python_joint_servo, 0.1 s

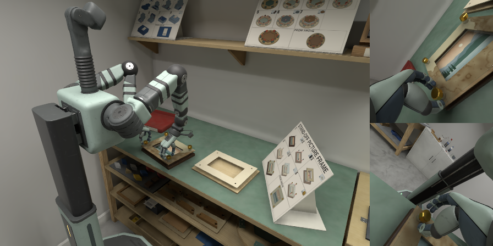R joints 119 0 14 104 0 -51 -159, 349 -128 932, 1 0 -100, -99 16 -1, 36, tips 13 15 104, 20 64 105, 5 64 105, -8 34 55. L joints 113 -9 42 135 67 39 55, 365 85 933, 0 1 -100, -100 -7 0, 36, tips 13 -15 104, 20 -64 105, 5 -64 105, -9 -34 55. Torso joints 827. Base. Camera -343 -886 1617, 66 61 -43, 68 -74 -1
right.servo_j([2.078, -0.008, 0.250, 1.810, -0.001, -0.886, -2.784])
right.gripper.move(0.036)
right.move_thumb(0.013, 0.015, 0.104)
right.move_index(0.020, 0.064, 0.105)
right.move_middle(0.005, 0.064, 0.105)
right.move_ring(-0.008, 0.034, 0.055)
left.servo_j([1.966, -0.165, 0.735, 2.352, 1.177, 0.687, 0.968])
left.gripper.move(0.036)
left.move_thumb(0.013, -0.015, 0.104)
left.move_index(0.020, -0.064, 0.105)
left.move_middle(0.005, -0.064, 0.105)
left.move_ring(-0.009, -0.034, 0.055)
torso.move(0.827)
base.move(0.000, 0.000, 0.000)

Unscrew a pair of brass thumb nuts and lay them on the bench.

right.servo_j([2.073, 0.119, 0.281, 1.846, -0.002, -0.820, -2.625])
right.gripper.move(0.037)
right.move_thumb(0.014, 0.015, 0.104)
right.move_index(0.020, 0.063, 0.105)
right.move_ring(-0.008, 0.034, 0.056)
left.servo_j([1.999, -0.023, 0.669, 2.388, 0.926, 0.835, 0.510])
left.move_thumb(0.012, -0.015, 0.104)
left.move_ring(-0.009, -0.034, 0.054)
torso.move(0.825)
